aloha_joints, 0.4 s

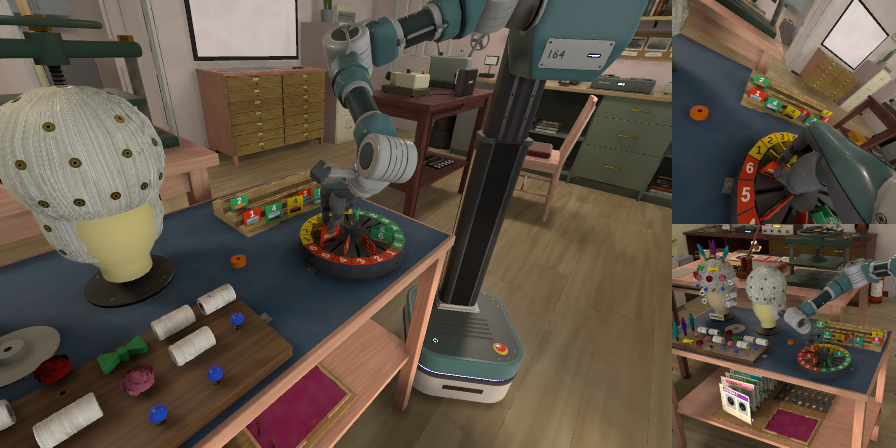R joints 44 64 -70 86 -122 110 -10, 375 -473 79, -4 -14 -99, -82 -56 12, 0, tips 15 39 124, 17 52 126, 6 45 63, -10 42 56, -22 41 51. Torso joints 742. Base. Camera 943 -396 414, -86 -9 -50, -13 99 4
[0.773, 1.119, -1.216, 1.501, -2.124, 1.912, -0.177, 0.00, 0.015, 0.039, 0.124, 0.017, 0.052, 0.126, 0.006, 0.045, 0.063, -0.010, 0.042, 0.056, -0.022, 0.041, 0.051, 0.742, 0.000, 0.000, 0.000]

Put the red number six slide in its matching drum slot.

[0.784, 1.084, -1.218, 1.404, -2.096, 1.907, -0.274, 0.00, 0.017, 0.050, 0.121, 0.019, 0.041, 0.121, 0.006, 0.044, 0.063, -0.010, 0.042, 0.056, -0.021, 0.041, 0.051, 0.742, 0.000, 0.000, 0.000]
